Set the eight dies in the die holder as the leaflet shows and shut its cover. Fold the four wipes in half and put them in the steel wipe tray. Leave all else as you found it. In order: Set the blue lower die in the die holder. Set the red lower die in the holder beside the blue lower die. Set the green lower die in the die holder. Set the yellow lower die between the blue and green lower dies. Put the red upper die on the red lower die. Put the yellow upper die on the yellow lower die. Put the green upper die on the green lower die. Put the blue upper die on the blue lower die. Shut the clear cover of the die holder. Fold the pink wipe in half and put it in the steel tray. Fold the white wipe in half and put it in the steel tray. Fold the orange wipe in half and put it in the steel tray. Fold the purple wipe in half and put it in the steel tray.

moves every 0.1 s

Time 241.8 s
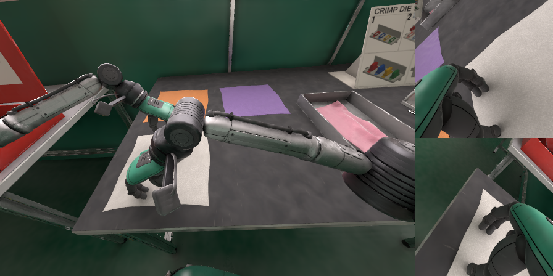C547 R463582283501600500400501497055t515512625i523581626m506582626r490540566l479540559e567553274 L461580331500600500400500498055t515488625i523418626m506419625r490460566l478460559e385542271 E512528

L500503500
R501503500 Lm500499500
Ri500501500 L500503500
Li500499500
Ri501501500
Rt500503500i501498500m500497500 Lt500497500i500502500m500502501
Rt500509500i500492500m500491500 Lt500491500i500508500m500508500
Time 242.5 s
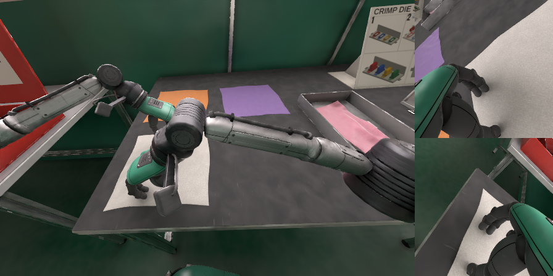C546 R463582283500600500400500498055t515512625i524581626m506582625r490540566l479540559e567553274 L461581332500600500400500498055t515488625i523419625m506419625r490460566l478460559e385542271 E512528

Rt500512500i500488500m500488500 Lt500488500i500512500m500512500
Ri500488500m500495500 Lt500488500i500512500m500512500
Rt500511500i500494500m500503500 Lt500488500i500506500m500498500
Rt500499499i500493499 Lt500495499i500502499
